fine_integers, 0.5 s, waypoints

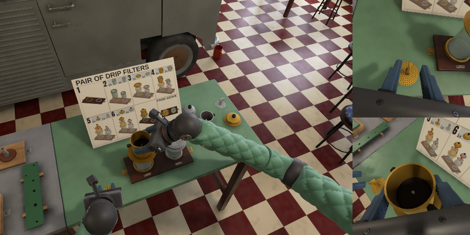R 691 290 172, 30 68 -66, 92 -40 0, 73. L 578 431 93, 72 -1 -70, -1 -100 0, 33. Base. Camera 179 324 945, 60 -19 -78, -23 -97 5
69144,28953,17164,-21085,-13780,-9501,7271,57751,43113,9338,28874,-196,12238,3289,0,0,0

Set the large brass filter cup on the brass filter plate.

69133,28954,16557,-20611,-13501,-10106,6506,57734,43134,9335,28870,-195,12242,3289,3,-1,1
